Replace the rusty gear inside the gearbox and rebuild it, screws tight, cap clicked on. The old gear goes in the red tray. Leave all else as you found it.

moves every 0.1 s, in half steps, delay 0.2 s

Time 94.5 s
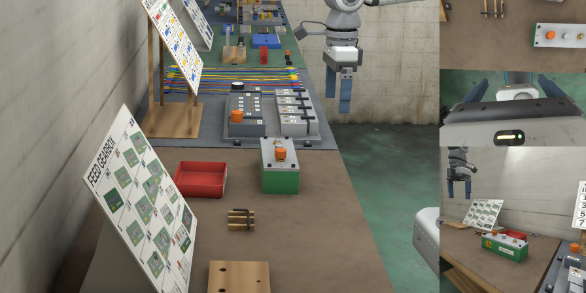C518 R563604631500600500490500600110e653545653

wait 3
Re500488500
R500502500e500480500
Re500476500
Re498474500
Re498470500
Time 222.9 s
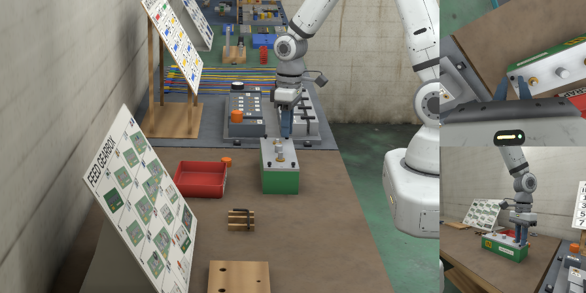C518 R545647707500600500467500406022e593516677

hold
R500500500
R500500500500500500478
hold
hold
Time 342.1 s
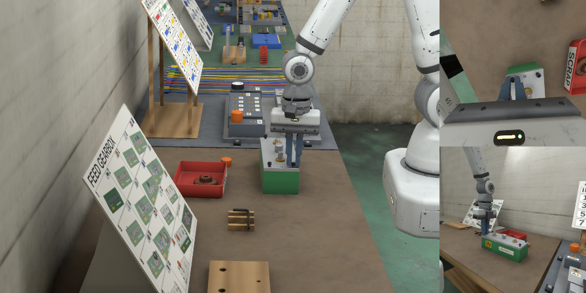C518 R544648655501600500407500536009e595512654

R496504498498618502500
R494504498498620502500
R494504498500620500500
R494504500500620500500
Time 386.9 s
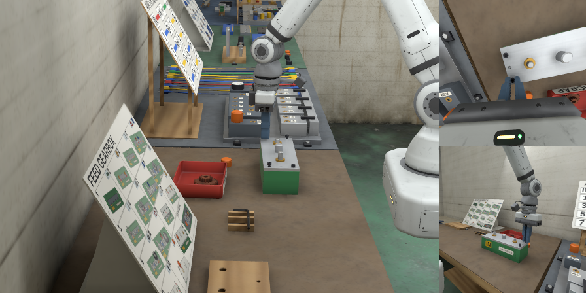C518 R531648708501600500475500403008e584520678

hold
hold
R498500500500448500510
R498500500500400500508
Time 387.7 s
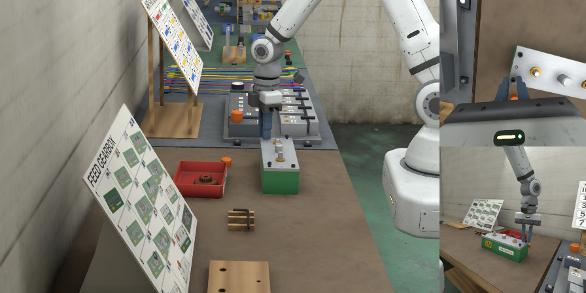C518 R531648708500600500551500414016e584520678

R500500500500382500500
R500498500500382500500
R500498500500380500500
R500500500500380500500
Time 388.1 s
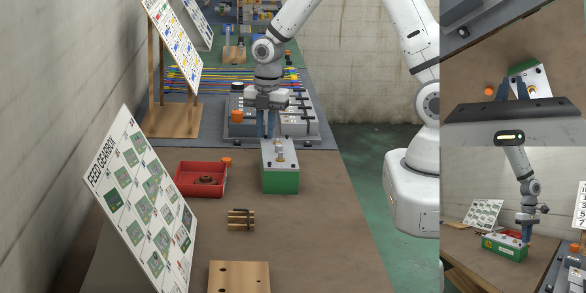C518 R531648708500600500599500486016e584519678

R500500500500382500500
R500500500500382498500
R502500500500382498500
R500500500500382500500
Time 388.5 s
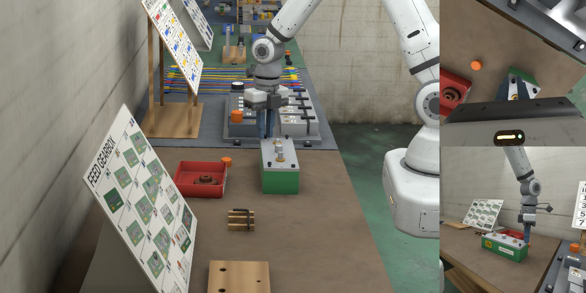C518 R531648708500600500572500569016e584519678

R500500500500382500500
R500500500500380500500
R500500500500380500500
R500500500500382500500
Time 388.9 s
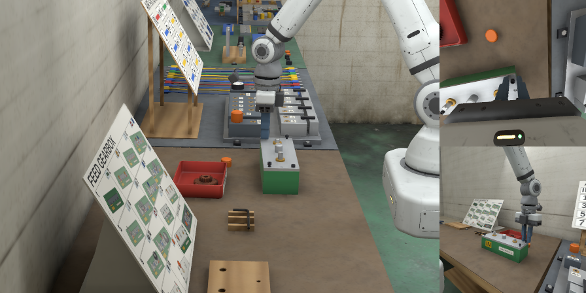C518 R531648708500600500491500600016e584520678

R500498500500382500500
R500498500500382500500
R500500500500382500500
R502500500500380500500
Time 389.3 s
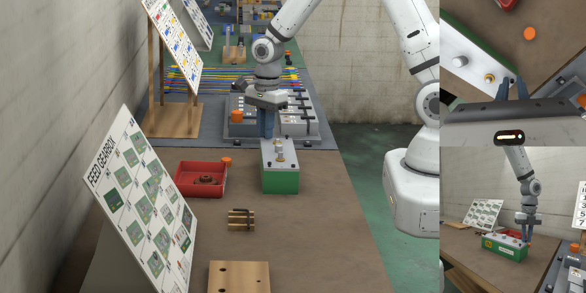C518 R531648708500600500417500555016e584520678

R500500500500380500500
R500500500500382500500
R500500500500382500500
R500500500500398502484
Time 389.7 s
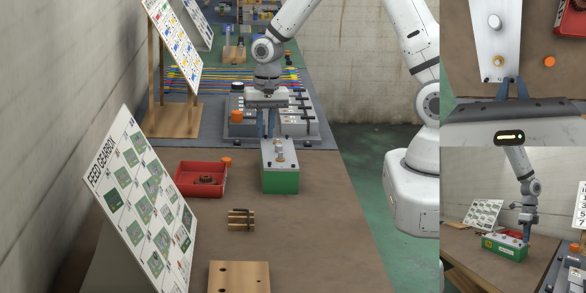C518 R531648708500600500405500469016e584520678

R500498500500480502500
R502498500500570500500
R502500500500612500500
R498500498500620500500
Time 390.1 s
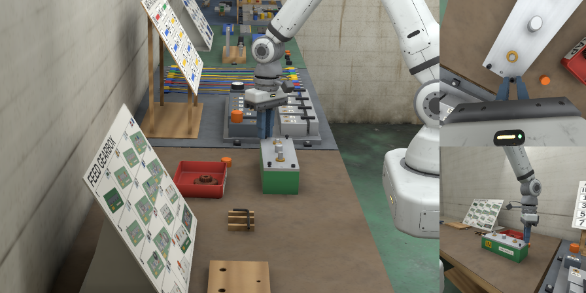C518 R531648708500600500411500454009e584519678

R498500498500620500500
R498500498500618500500
R498500498500618500500
R496500498500620500500
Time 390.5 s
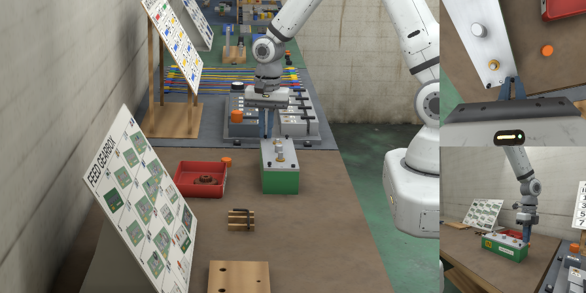C518 R531648708500600500408500540008e584519678

R496500498500620502500
R496500498500620502500
R496500500500620502500
R496500500500618502500
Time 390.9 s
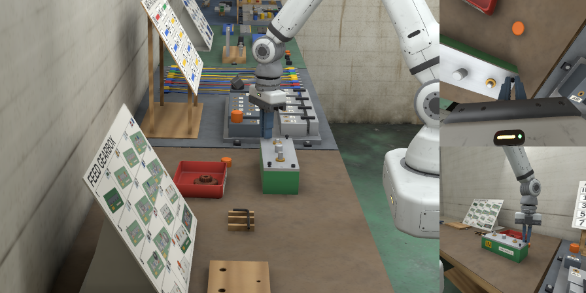C518 R531648708500600500474500597008e584519678

R496500500500618502500
R496500502500620502500
R496500502500620502500
R496500502500620502500
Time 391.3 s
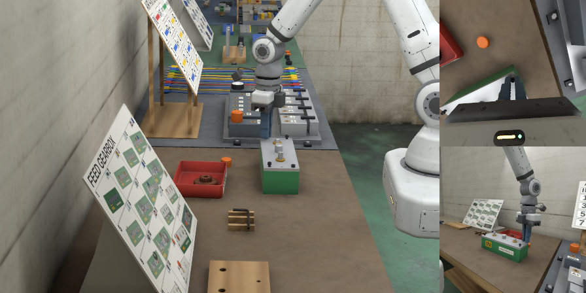C518 R531648707500600500559500580008e584519678

R496500502500620500500
R496500502500618500500
R496500502502618500500
R498500504502620500500
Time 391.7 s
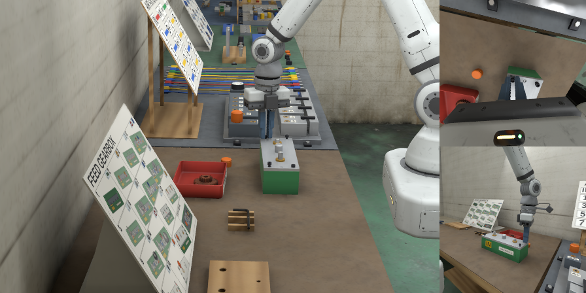C518 R531648707501600499600499504008e584520678

R498500502500620502500
R498500502500620502500
R498500502502618500500
R500500502502618500500
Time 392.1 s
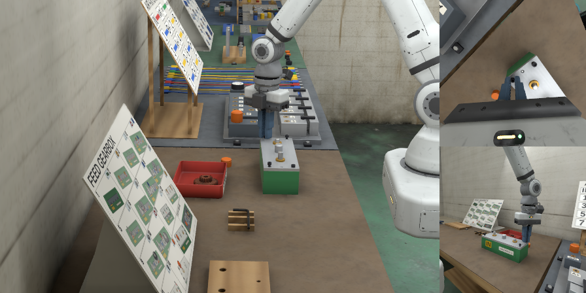C518 R531648707500600499565499424008e584520678

R500500502500618500500
R500500502500610500500
R500500500500570500500
hold
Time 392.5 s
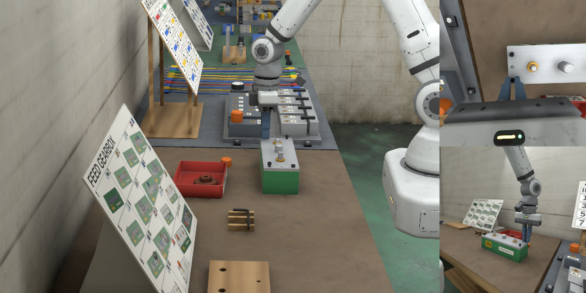C518 R531648708500600500484500401008e584520678

R500500500500504500500
hold
hold
R500500500500450500510
R500500500500400500507
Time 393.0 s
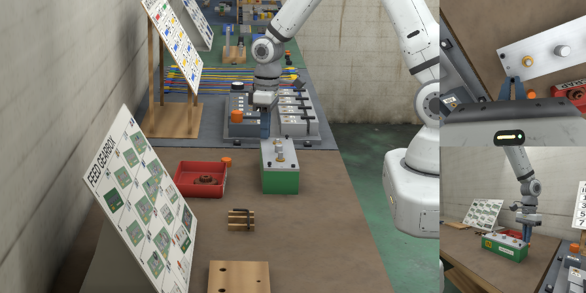C518 R531648708500600500473500404008e584520678

R500500500500382500500
R500500500500382500500
R500500500500382500500
R500500500500382500500
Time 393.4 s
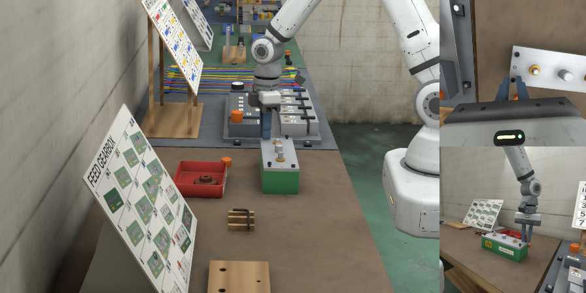C518 R531648708500600500542500409015e584520678

R500500500500380500500
R500500500500380500500
R500500500500382500500
R500500500500382500500
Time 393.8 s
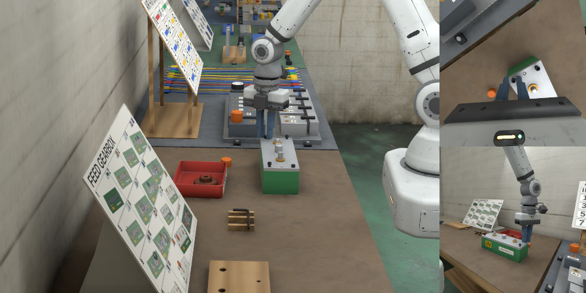C518 R531648708500600500597500476015e584520678

R502498500500382500500
R502498500500382500500
R500500500500382500500
R500500500500380500500
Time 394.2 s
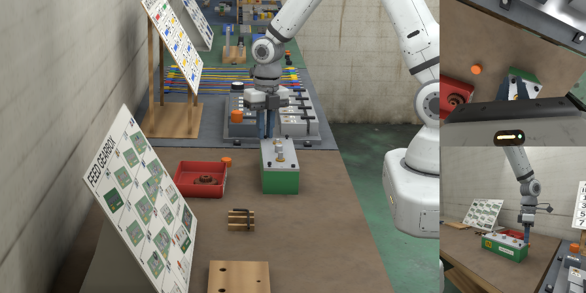C518 R531648708500600500580500560015e584519678

R500500500500380498500
R500500500500382498500
R500500500500382500500
R500500500500382500500
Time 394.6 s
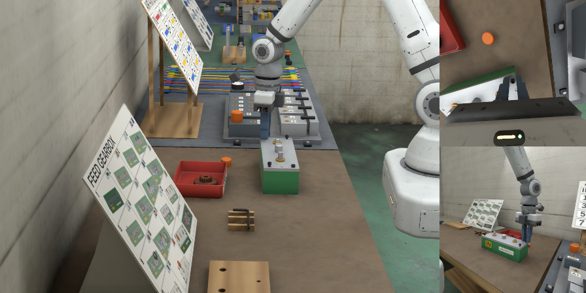C518 R531648708500600500502500600015e584520678

R500500500500382500500
R500500500500380500500
R500500500500380500500
R500498500500382500500
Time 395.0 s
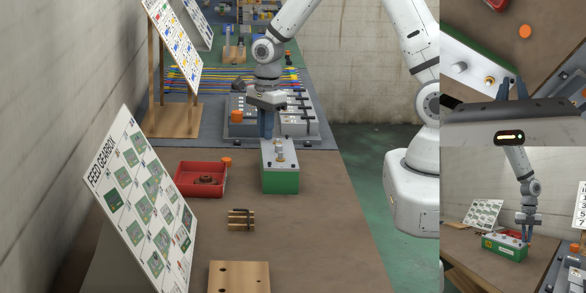C518 R531648708500600500423500564015e584520678

R500498500500382500500
R500500500500382500500
R502500500500382500500
R500500500500398500484
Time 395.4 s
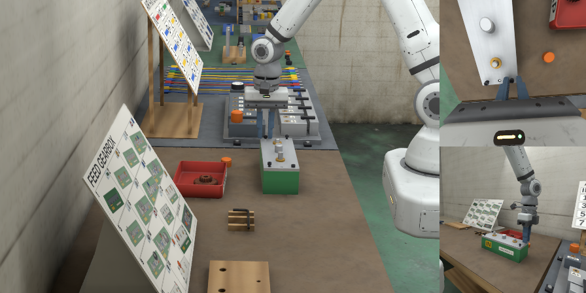C518 R531648708500600500402500480015e584520678

R500500500500480502500
R500500500500570502500
R500500500500612500500
R498500498500618500500
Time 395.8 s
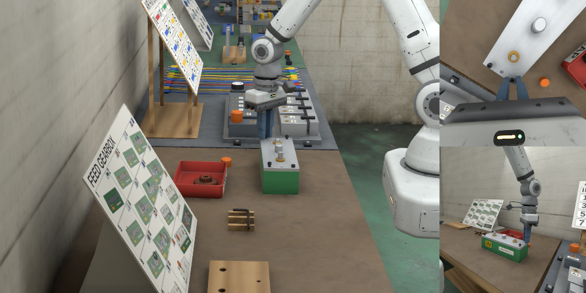C518 R531648708500600500417500444009e584520678

R498500498500620500500
R498500498500620500500
R496500498500620502500
R496500498500620502500
